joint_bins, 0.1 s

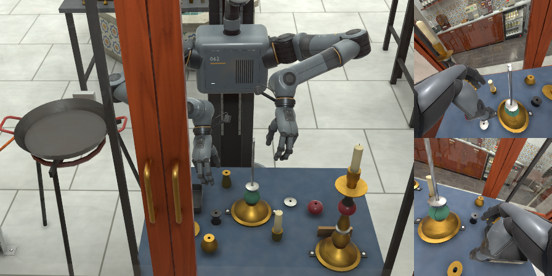R joints 62 63 -55 114 -129 75 -89, 557 -76 120, 11 29 -95, 94 -33 0, 76, tips 17 0 123, 28 93 125, 6 93 124, -13 40 67. L joints 102 77 -89 121 70 -64 101, 610 123 267, 11 -29 -95, -94 -35 0, 62, tips 17 -7 124, 27 -86 125, 6 -86 125, -13 -40 67. Torso joints 519. Base. Camera 1890 -47 1314, -79 -3 -61, -1 100 -3

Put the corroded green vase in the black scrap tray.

127 130 129 130 129 128 128 201 128 128 128 128 128 128 128 128 128 128 128 128 122 126 123 130 116 133 136 164 128 128 128 128 128 128 128 128 128 128 128 128 128 128 128 128
